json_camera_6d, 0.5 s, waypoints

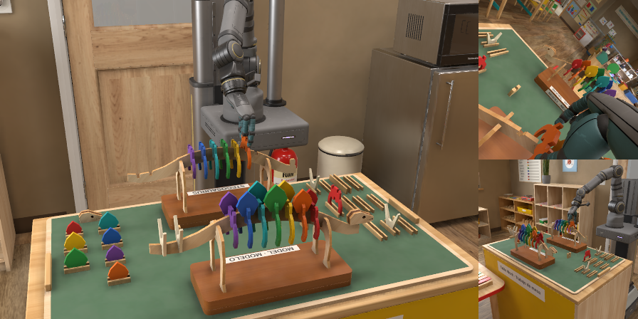R 16 -51 1287, 0 92 40, 31 38 -87, 27, tips 13 11 105, 12 66 105, 5 37 56. Base. Camera 653, 0 -92 -39
{"arm": {"position": [0.016, -0.051, 1.287], "rotation": [0.950, -0.123, 0.287, 0.312, 0.377, -0.872], "gripper": 0.027, "thumb": [0.013, 0.011, 0.105], "index": [0.012, 0.066, 0.105], "middle": [0.005, 0.037, 0.056]}, "base": [0.000, 0.000, 0.000]}

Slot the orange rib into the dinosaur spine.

{"arm": {"position": [0.018, -0.035, 1.294], "rotation": [0.950, -0.123, 0.287, 0.312, 0.378, -0.872], "gripper": 0.013, "thumb": [0.012, 0.017, 0.105], "index": [0.013, 0.060, 0.105], "middle": [0.005, 0.037, 0.057]}, "base": [0.000, 0.000, 0.000]}
